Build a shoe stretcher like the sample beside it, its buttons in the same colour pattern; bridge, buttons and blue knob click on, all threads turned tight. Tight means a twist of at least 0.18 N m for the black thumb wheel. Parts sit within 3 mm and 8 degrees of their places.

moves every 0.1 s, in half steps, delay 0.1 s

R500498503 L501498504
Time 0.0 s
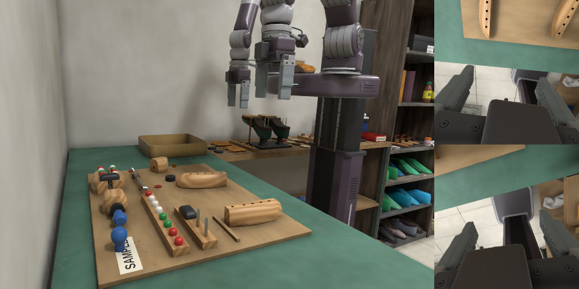C511 R518516508500600500464500593094e539399538 L532506422500600500465500593094e566398457

B502504501
B508514504
L501498499 B515527509
B522539513
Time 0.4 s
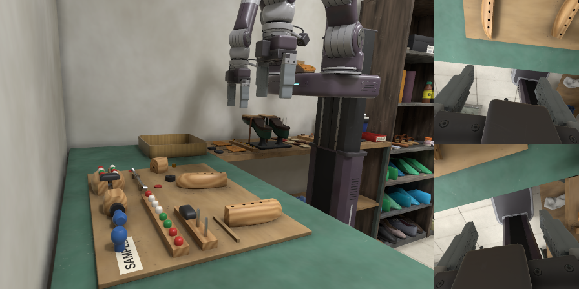C511 R518516507500600499464501593094e538399535 L533506421500600500464500593094e566398454

B526547515
B528551516
R501500499 B528551516
B526546515
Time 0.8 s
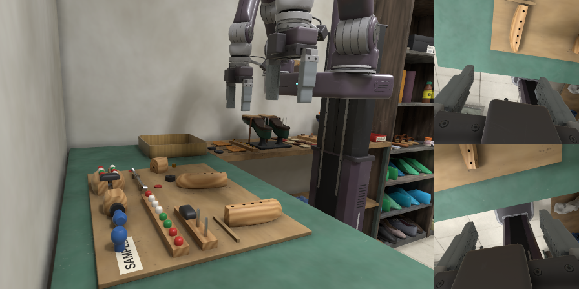C511 R517517477500600500459500591094e536399512 L535507392500600501460499591094e567398432

B520536512
B513523508
B506511503
hold
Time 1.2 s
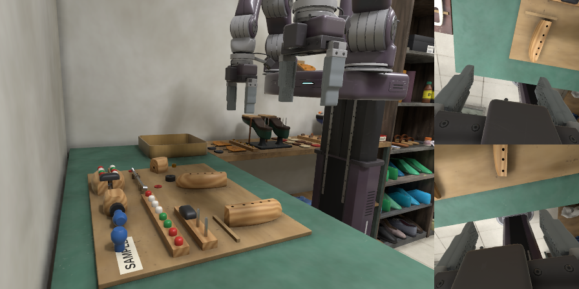C511 R517517458500600500456500590094e535399492 L538507374500600501457499590094e569398413

hold
hold
R501500496
hold
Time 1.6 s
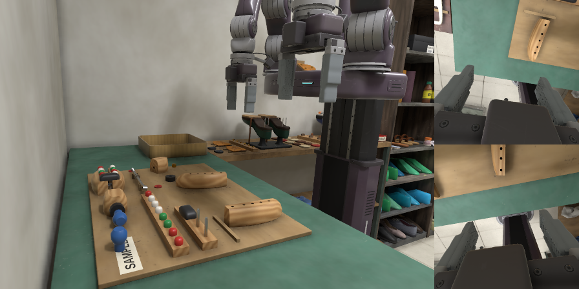C511 R517516460500600500457500590094e535399491 L538506376500600500457500590094e569398412

hold
hold
L501496507
hold
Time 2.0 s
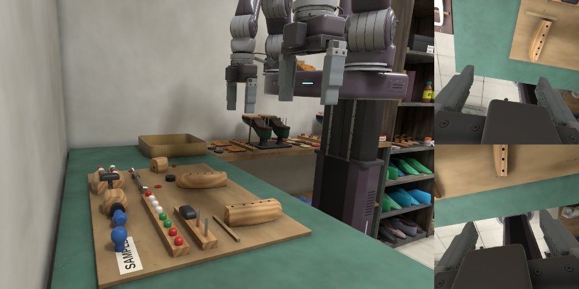C511 R517517459500600500456500590094e535399491 L538506375500600501457500590094e569398412

hold
R501502501 L501502501
R501514501e500516500 L501514501e500516500
R500530503e500532500 L501528501e500532500
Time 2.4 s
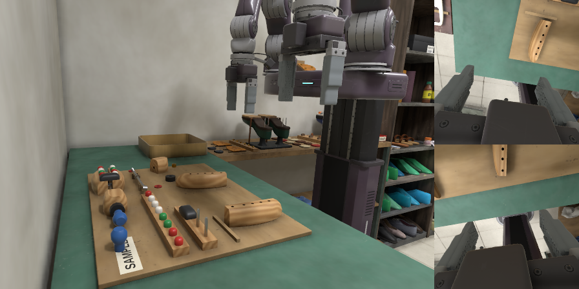C511 R517517459500600500457500590094e534400491 L538507375500600501457500590094e569398412

R501544504e499544499 L501542504e499544499
R500552503e496550493 L501550504e496548496
R501546501e499546496 L500546503e497546497
R501542501e499544499 L500544503e499546499
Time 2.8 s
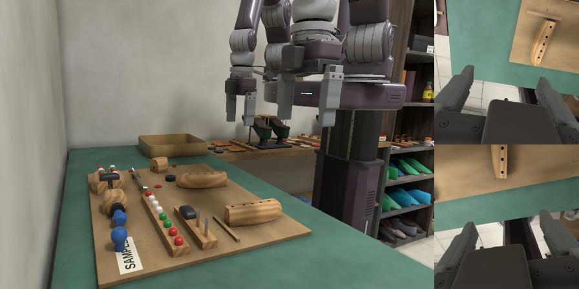C511 R517526459500600500457500590094e534408490 L538515375500600501457500590094e568406411

R501540504e500542500 L500540503e500542500
R501542504e500544500 L503540503e499542499
R500538503e500542500 L503538503e500542500
R500538503e500542500 L500538503e500542500
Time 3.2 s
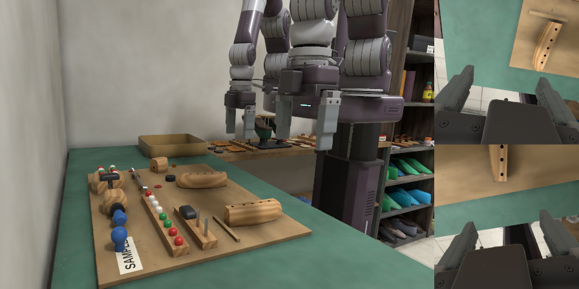C511 R517535459500600500457500590094e534417490 L538525375500600501457500590094e568416411

R500532503e501538504 L500530503e503538503
R501520501e504526507 L501518504e504528504
R503506503
hold
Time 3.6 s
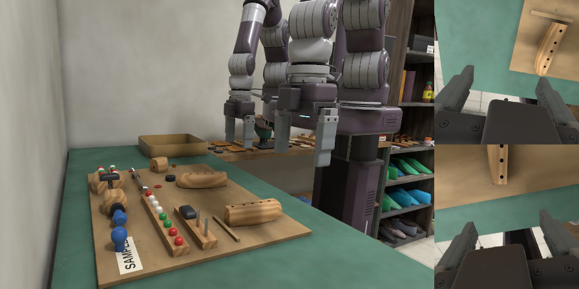C511 R517542459500600500457500590094e534425491 L538532375500600501457500590094e569423412

hold
hold
hold
R484502507500504500500
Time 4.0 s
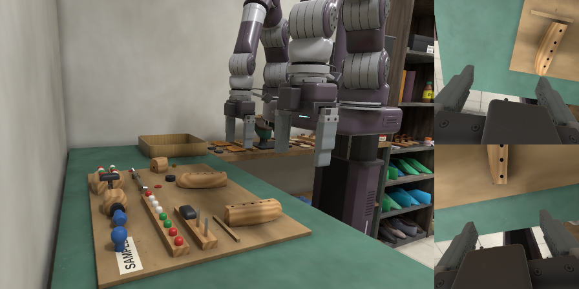C511 R517542459500600500457500590094e535425491 L538532375500600501457500590094e569423412

R465506513500510503500
R434514521501516504500
R408520527501522507460
R391524530501528507460
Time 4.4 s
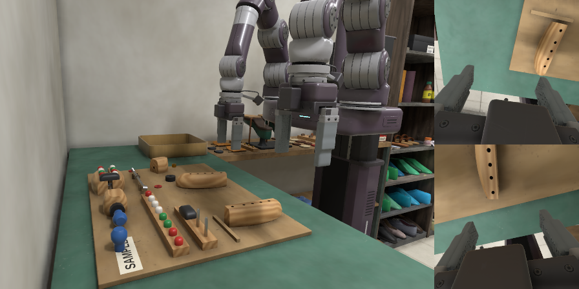C511 R509543461499600500462499593094e530427491 L538531375500600501457500590094e569423412

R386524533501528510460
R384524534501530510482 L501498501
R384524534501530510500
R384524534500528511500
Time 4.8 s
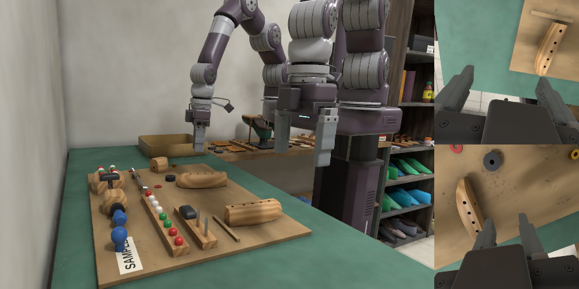C511 R485549468494600502482497598036e517434494 L538532375500600501457500590094e569423412

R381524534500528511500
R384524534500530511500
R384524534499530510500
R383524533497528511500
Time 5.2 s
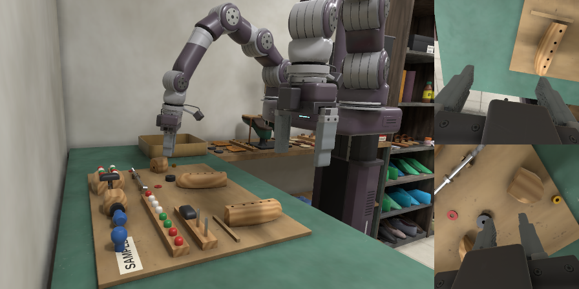C511 R458555475488599505507496600036e504444497 L538532375500600501457500590094e569423412

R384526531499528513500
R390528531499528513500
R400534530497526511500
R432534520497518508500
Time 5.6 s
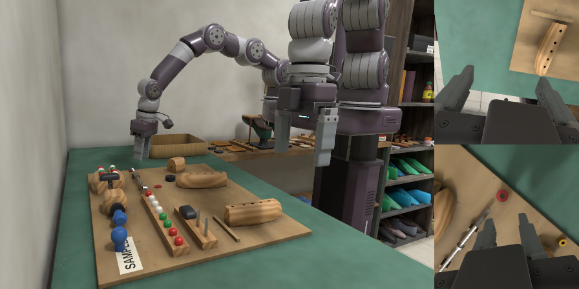C511 R437560481484598506525498597036e493459502 L538532375500600501457500590094e569423412

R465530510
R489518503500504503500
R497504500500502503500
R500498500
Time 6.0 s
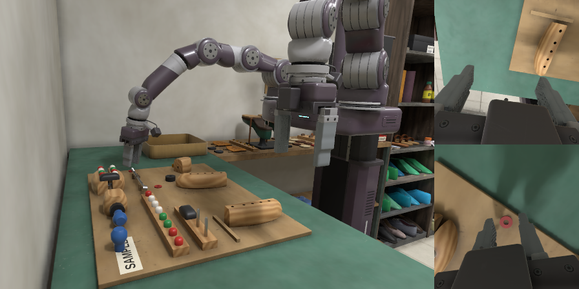C511 R427567483481598507533500594036e489470503 L538532375500600501457500590094e569423412

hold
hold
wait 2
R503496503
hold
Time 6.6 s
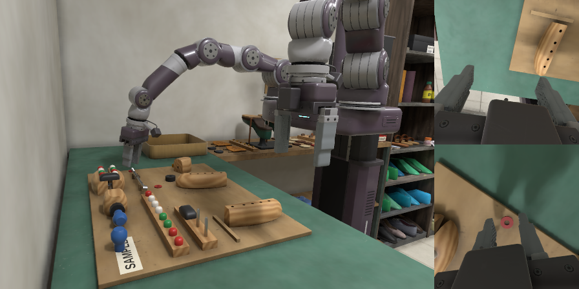C511 R427567483481598507533500594036e489470503 L538532375500600501457500590094e569423412

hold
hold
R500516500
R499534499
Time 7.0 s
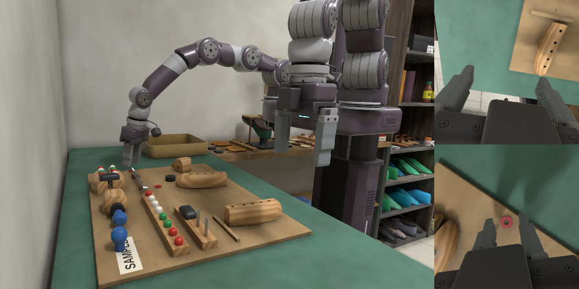C511 R427567483480598507533500594036e489470503 L538532375500600501457500590094e569423412

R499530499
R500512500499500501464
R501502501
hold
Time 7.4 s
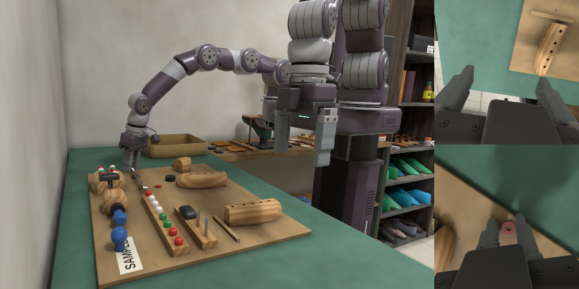C511 R426572483480598507533500594020e489475503 L538532375500600501457500590094e569423412

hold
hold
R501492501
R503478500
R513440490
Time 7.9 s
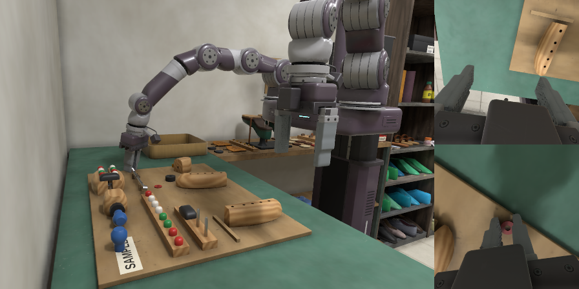C511 R426572483480598507533500594019e489474503 L538532375500600501457500590094e569423412

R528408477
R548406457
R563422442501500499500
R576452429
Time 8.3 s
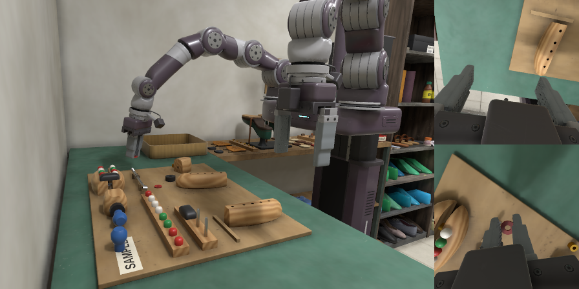C511 R431556478479598506533501594019e493460501 L538531375500600500457500590094e569423412

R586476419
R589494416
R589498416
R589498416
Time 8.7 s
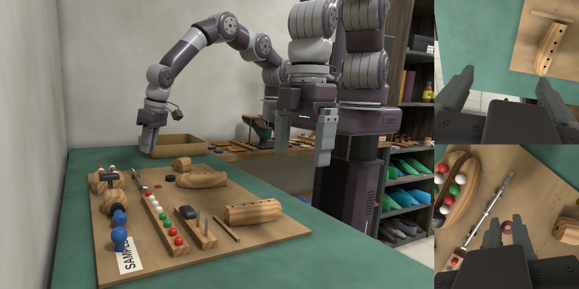C511 R448550462480598507533500594019e503451491 L538532375500600501457500590094e569423412

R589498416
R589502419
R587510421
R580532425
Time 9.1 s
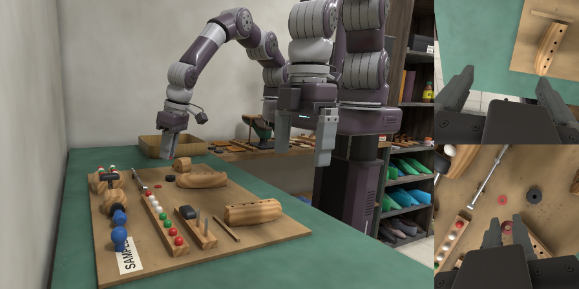C511 R464550446480598507533500594019e514451481 L538532375500600501457500590094e569423412

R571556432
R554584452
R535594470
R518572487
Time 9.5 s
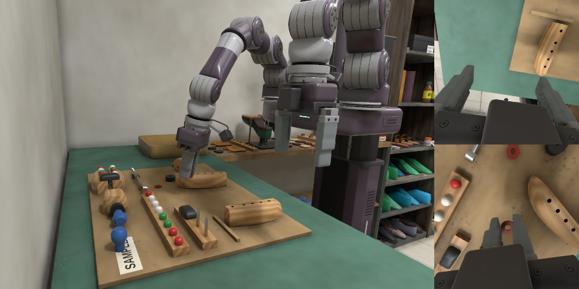C511 R481561429480598508533499594019e521461471 L538532375500600501457500590094e569423412

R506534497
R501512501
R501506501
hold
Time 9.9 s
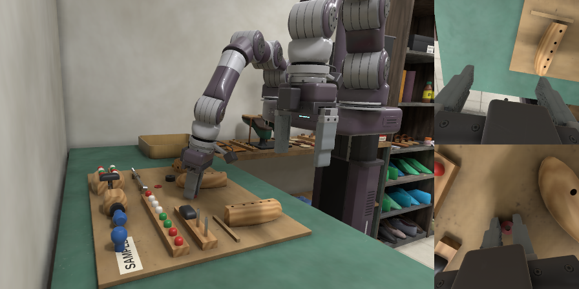C511 R484571427480598507533500594019e521469469 L538532375500600501457500590094e569423412

hold
hold
R501500504500500500511
hold
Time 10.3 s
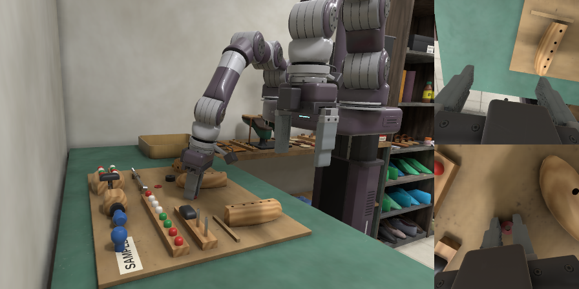C511 R484572427480598507533500594022e521470469 L538532375500600501457500590094e569423412

R500500503
hold
R501490504 L493502504
R503474506 L479508504
R504464507501486499500 L455518509499500501460
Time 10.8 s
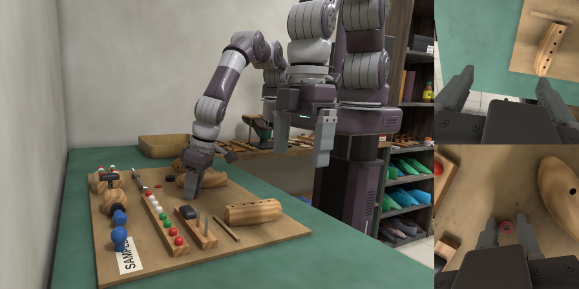C511 R484571428480598507533500594030e521469469 L537532375500600501457500590094e568424412

R507468510507462496500 L426530512499500501460
R507474513510442493528 L407540512499500501460
R506482514511432491500 L398544512499500504462
R506486514513424490500 L393546514
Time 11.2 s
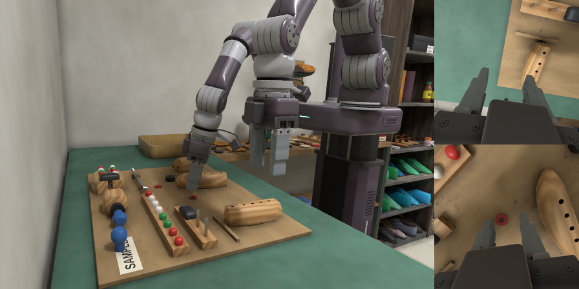C511 R485565429482598506503495600054e522463470 L520539377500600500457500590037e559431410

R507486516513424490500 L393546514499500504500
R507488516511424491500 L397546513
R506488517511424491500 L402548513499500504500
R506490517510424493500 L422546510497500506500
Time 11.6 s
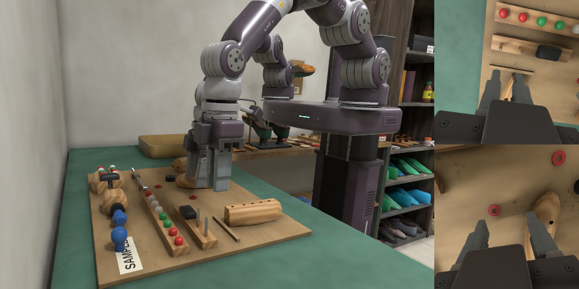C511 R486563432485599505449488585058e522458472 L498550379499600500457500590020e545446410

R507490516508422491500 L451540507
R509490517508422491500 L479524504
R509490517508422491500 L494510503
R507492518507424493500
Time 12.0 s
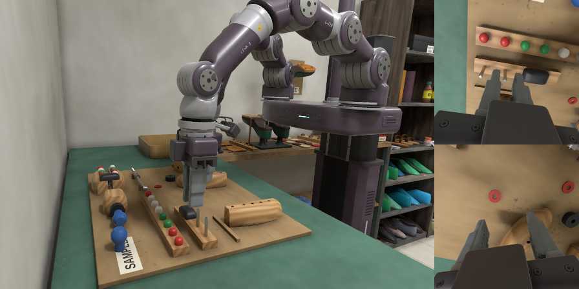C511 R487561435488599504410488543058e521455474 L489557380497600499457500590020e538457411

R507492518507424493500
R507492518507424493500
R506494517507422493500
R506494517504422493500
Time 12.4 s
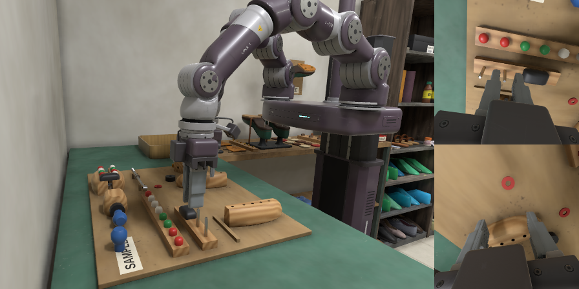C511 R489559438491600503401492487058e521452476 L489557380497600499457500590020e538458411

R507492518503422494500
R507492518503422494500
R507494518503422494500
R506496520503422494500
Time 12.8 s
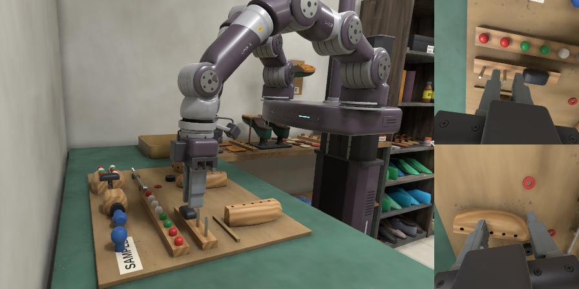C511 R490558441494600502424497435058e520449478 L489557380497600499457500590020e538458411

R507494518503422494500
R507494518503422494500
R507496518501424496500
R506496517499424496500
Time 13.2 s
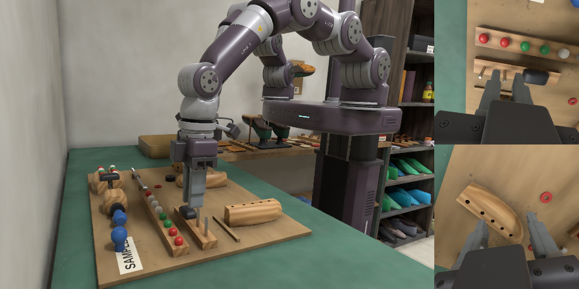C511 R491558445497600501471501404058e519447480 L489557380497600499457500590020e538458411

R506498517499426496500
R506504517499440496500
R504510513500464497500e490502496 Le499506499
R503510508501482499500
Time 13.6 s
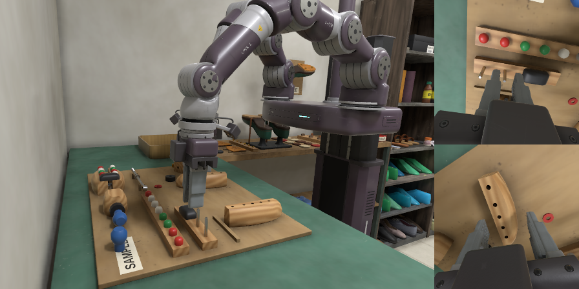C511 R492558448500600500518500402058e519446482 L489557380497600499457500590020e538458411

R503506506500494500500
hold
hold
hold
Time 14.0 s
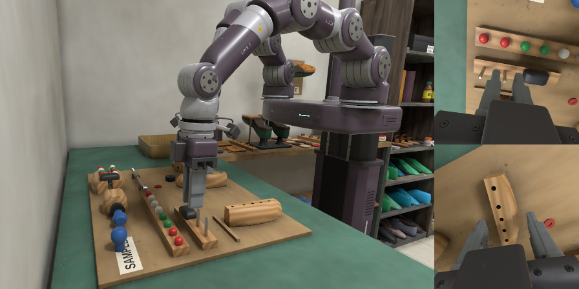C511 R492560449500600500523500403058e518446481 L489557380497600499457500590020e538458411

hold
hold
L501496504
L501494504
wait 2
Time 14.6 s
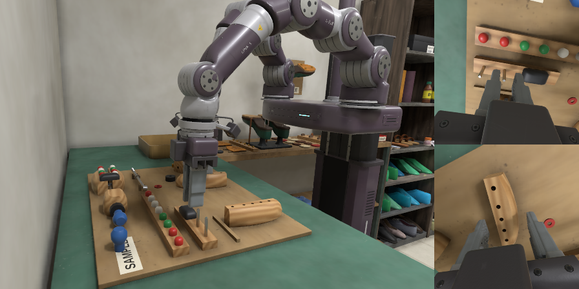C511 R492560449500600500523500403058e518446481 L489557380497600499457500590020e538457411

hold
R500514500 L501514501
R500532500 L503530500
R500546503 L503544500
R500548503 L501546501
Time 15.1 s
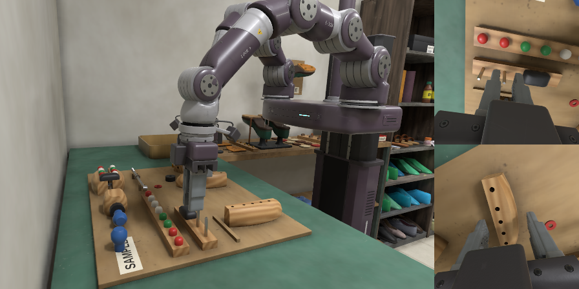C511 R492563448500600500523500403058e517449480 L489560380497600499457500590020e538460410

R501532501 L501532501
R503514503500500500460 L503512503500500500480
R503502503499500501460 L503500503
R501500504499500501460
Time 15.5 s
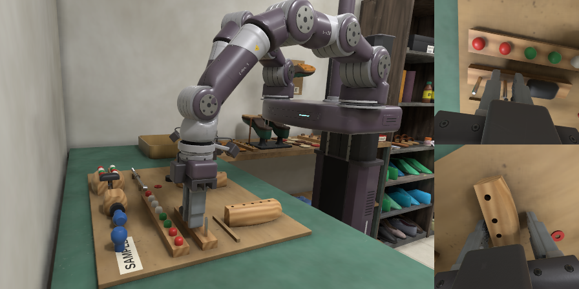C511 R492570448500600501523500403054e515454478 L489567380497600499457500590013e537465409

R500498503500500500490
R500498503500500500490
R499492501500500500490
R501480501500502500500
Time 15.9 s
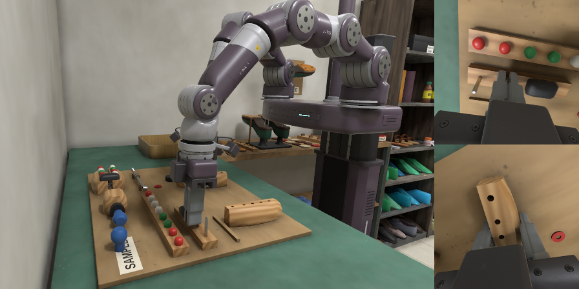C511 R492570449500600500523500403038e515454478 L489567380497600499457500590005e537465409

R506462500494518497500
R510450499490538493500
R510456499487556490500
R510468496486568486500
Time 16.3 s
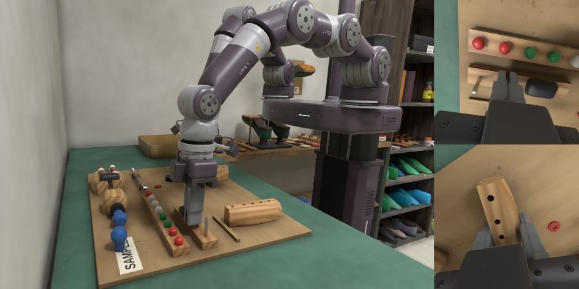C511 R493564448502600496510496401038e516449481 L489567380497600499457500590005e537465409

R510476496486572483500
R510476496486574480500
R511478497487572479500
R511478497487572476500 L503498503
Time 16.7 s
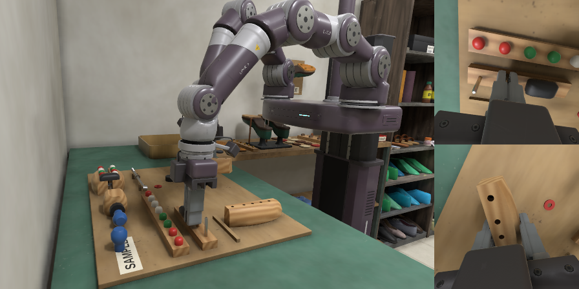C511 R495558447508598483457488410038e515443485 L489567380497600499457500590005e537465409

R511478497489570472500 L503484503
R513478496491570469500 L503462506501500501500
R513476496493568467500 L509430525507498507500
R514476497491568466500 L519410549516496516500
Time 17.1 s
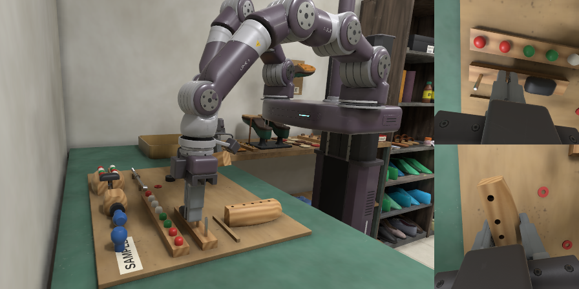C511 R497554446515594469416495445038e514440490 L489564380496600499457499590005e538462410

R513474499493568465500 L526406573526496523500
R513476499494564460500 L531414588530496527500
R513478499496564456500 L533418595533496530500
R511478497497562458500 L533422595535496530500
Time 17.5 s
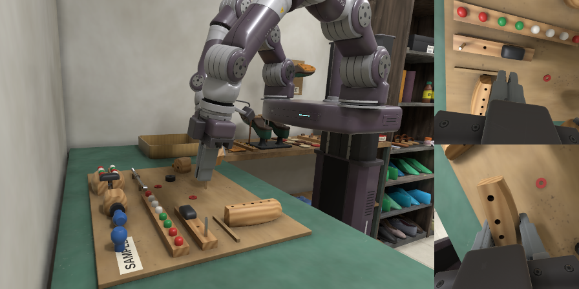C511 R499550445520588458402515486038e513438494 L493548391484598511456483588005e547441414

R513476496498560456500 L533420595537496528500
R513476496498558453500 L533420595535498530500
R511476497498556451500 L530426597534498528500
R510478499500550452500 L523438593531498525500
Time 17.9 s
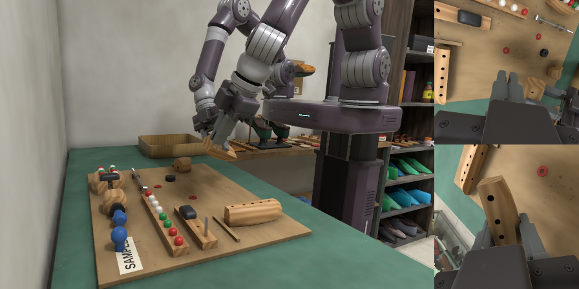C511 R502545444526579444420550533038e512438497 L501529413461585534460451577005e560427420

R508484500500536463500 L506470571521498515500
R506490500500522477500 L493500544510500507500
R503494500500510489500 L493508521
L499502507501500501500
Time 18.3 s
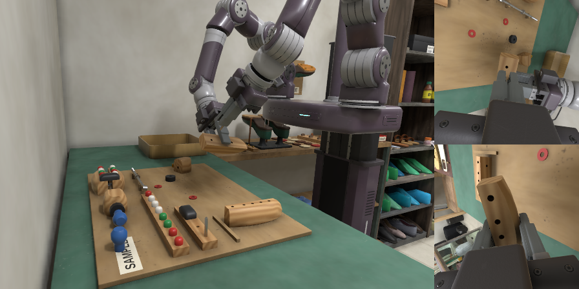C511 R504541443530571436448568552038e510438498 L503523427450574545466435568005e565423424

hold
hold
hold
L494508509500500503500
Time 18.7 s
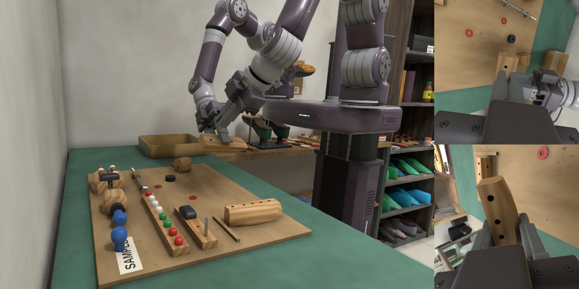C511 R504541443530571436450569553038e510438499 L502523428450574546466435568005e564424424

L486520514500498503500
L482528518499496504500
L480526520499496504500
L486520517
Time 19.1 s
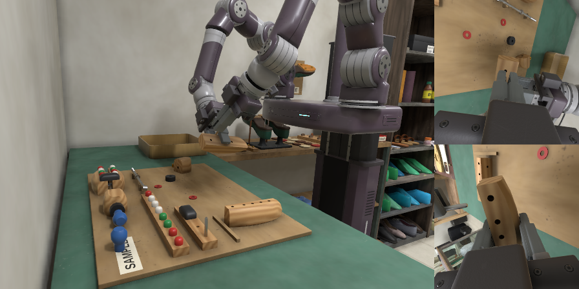C511 R504541443530571436450569553038e510438498 L500527430448573545466434567005e562426425

L492514511500500503500
L492514511501502501500
L489518514503502500500
L484522518504502499500
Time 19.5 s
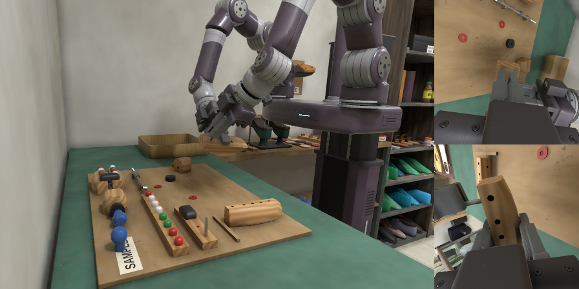C511 R504541443530571436450568553038e510438498 L497531433447572545467434567005e558430425

L483524520
L484526518501502499500
L487522518
L490518516
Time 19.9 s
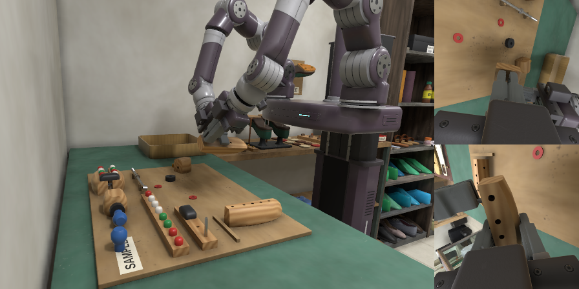C511 R503542444529572437452568555038e510438499 L494535435448571547467433566005e555433424

L492514511501500501500
L492512511
hold
hold
